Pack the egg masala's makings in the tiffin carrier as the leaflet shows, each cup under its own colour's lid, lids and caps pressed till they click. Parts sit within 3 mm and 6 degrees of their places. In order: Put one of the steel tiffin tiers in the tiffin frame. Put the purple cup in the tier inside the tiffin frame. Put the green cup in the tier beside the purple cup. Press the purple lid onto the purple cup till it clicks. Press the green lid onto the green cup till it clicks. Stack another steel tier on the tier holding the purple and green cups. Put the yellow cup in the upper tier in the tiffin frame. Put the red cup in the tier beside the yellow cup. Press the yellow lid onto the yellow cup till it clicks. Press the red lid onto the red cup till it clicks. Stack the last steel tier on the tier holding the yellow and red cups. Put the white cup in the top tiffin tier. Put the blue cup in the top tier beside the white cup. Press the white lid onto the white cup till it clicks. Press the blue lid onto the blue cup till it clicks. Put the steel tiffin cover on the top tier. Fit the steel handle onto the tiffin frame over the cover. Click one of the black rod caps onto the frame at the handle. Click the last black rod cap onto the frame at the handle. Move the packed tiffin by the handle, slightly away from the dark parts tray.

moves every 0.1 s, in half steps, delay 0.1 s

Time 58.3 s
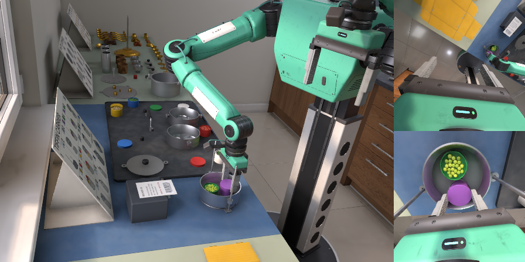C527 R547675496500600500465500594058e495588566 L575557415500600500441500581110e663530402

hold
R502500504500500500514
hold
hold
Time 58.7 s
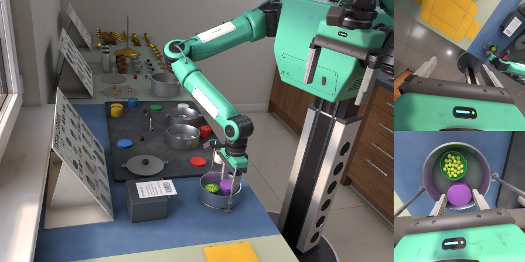C527 R547675496500600500465500594072e495588566 L575557415500600500441500581110e663530402

hold
R501496502
R501482502
R499462503
R499434503e485460500
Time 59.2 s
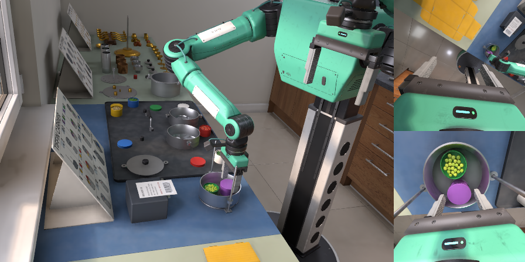C527 R547672496500600500465500594072e495587566 L575557415500600500441500581110e663530402

R501412502e482450499
R501394502e481444501
R497390508e481440506
R487394527e476438525
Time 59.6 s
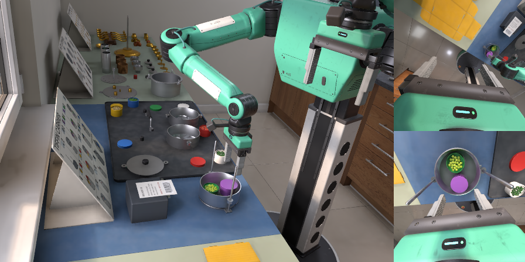C527 R547653497500600500466500594072e492577566 L575557415500600500441500581110e663530402

R478408551e472446551
R465440578e468458583
R456470597e472474603
R450490608e477484620
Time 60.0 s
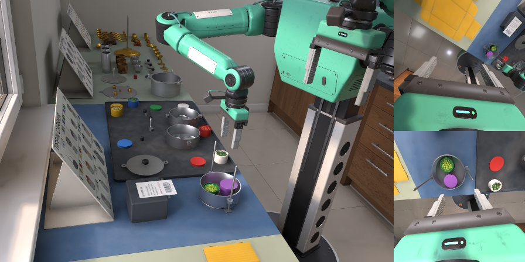C527 R542637508500600500466500594072e486566577 L575557415500600500441500581110e663530402

R450500608e484484626
R450504608
R452506607
R452508607
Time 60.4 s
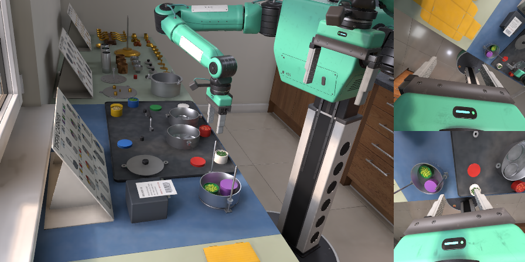C527 R531637531500600500466500594072e482562603 L575557415500600500441500581110e663530402

R450512608501500502500e524488633
R451512605e532482632
R451514605e543484627
R452516607e554486627
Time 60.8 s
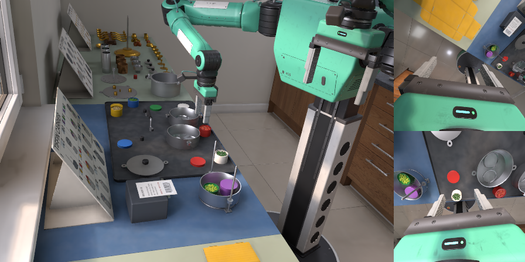C527 R521639553500600499466501594072e487560633 L575557415500600500441500581110e663530402

R453518609e563488619
R453518605
R452518607
R453518605503500501500
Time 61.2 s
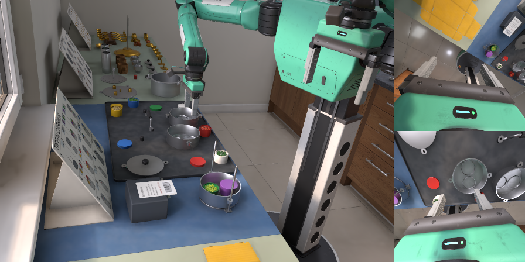C527 R511643575501600499466501594072e501557659 L575557416500600500441500581110e663530402

R455518604
R455518604
R454518606
R454518606
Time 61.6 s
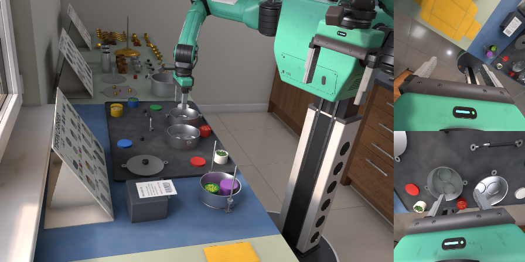C527 R501648597500600500466500594072e517554677 L575557416500600500441500581110e663530402

R454518606e561490542
R455516604e554494536
R456516601e547496530
R456518601e538496523
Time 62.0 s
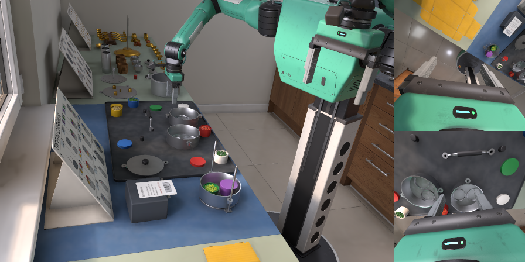C527 R491652619500600500466500594072e531551687 L575557416500600500441500581110e662531402

R455520604
R457522603
R456526601
R456534597
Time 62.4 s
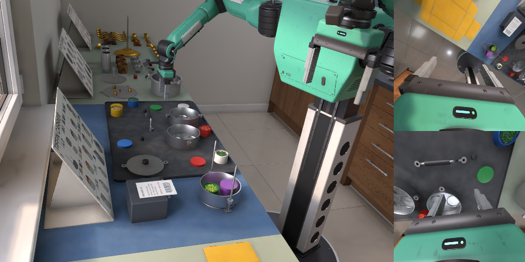C527 R481657640501600500466500594072e538550691 L575557416500600500441500581110e662531402

R459542593e487508495
R465552578
R473558559
R486550534
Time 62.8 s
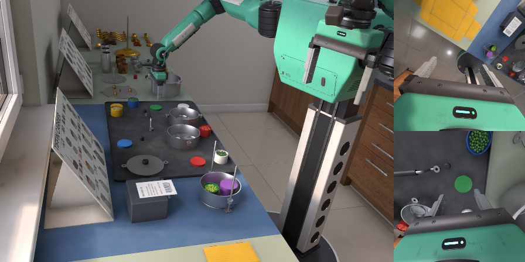C527 R472668659501600500466500594072e536551690 L575557416500600500441500581110e662531402

R495534513
R502516504
hold
hold
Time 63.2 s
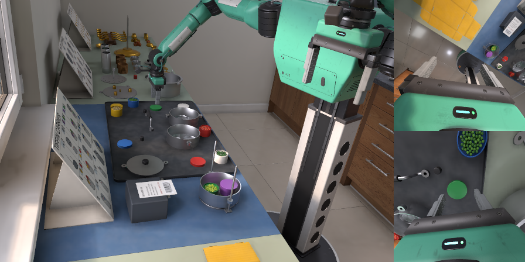C527 R471674662500600500466500594072e530552687 L574557416500600500441500581110e662531402

hold
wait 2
R503498497
hold
R503498497
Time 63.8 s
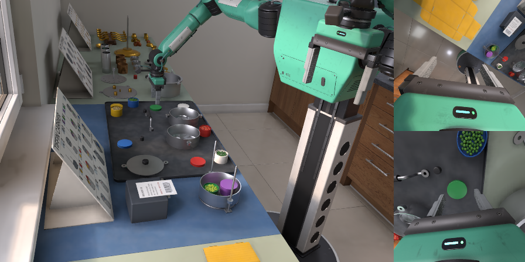C527 R471674662500600500466500594072e530552687 L575557416500600500441500581110e662531402

hold
hold
hold
R507514495
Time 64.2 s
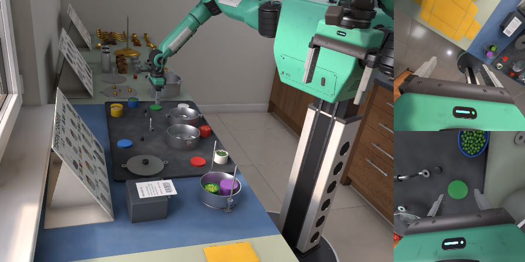C527 R471674662500600500466500594072e530552687 L575557416500600500441500581110e662531402

R510532492
R506544493e461506475
R504542498e462506472
R504526498
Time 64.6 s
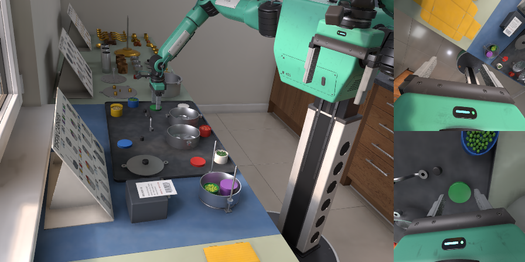C527 R472682660500600500466500594072e526553684 L575557416500600500441500581110e662531402

hold
hold
hold
R502496499500498500460
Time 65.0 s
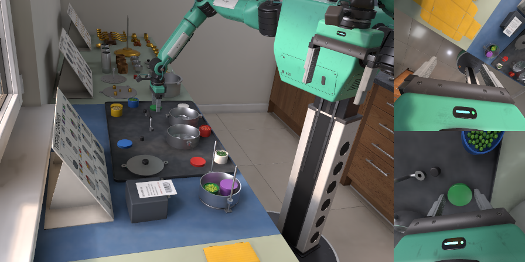C527 R472684661500600500466500594072e523554682 L575557416500600500441500581110e663530402

R502498499500498500460
R502498499500500500460
R503498501500500500490
R503496501498500501490
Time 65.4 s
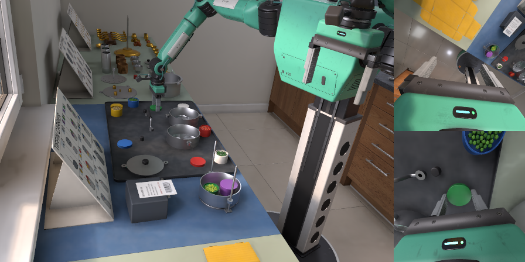C527 R472684660501600500465500594058e523554682 L575557416500600500441500581110e663530402

R503482501499500503490
R502462499
R503436497
R507416491
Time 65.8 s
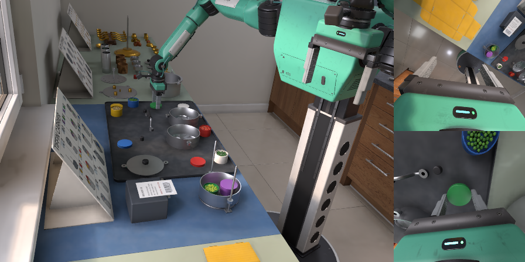C527 R472679660499600500465500594058e526553684 L574557416500600500441500581110e663530402

R515412468
R523416442501500497500
R529432420
R533448408
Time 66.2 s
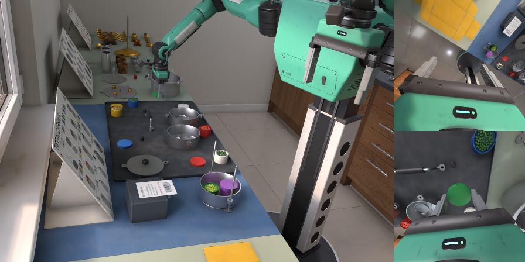C527 R475661652500600500465500594058e536548690 L575557416500600500441500581110e663530402

R536462400e492504497
R537470398e481512491
R537474398e472512486
R537478398e464512481
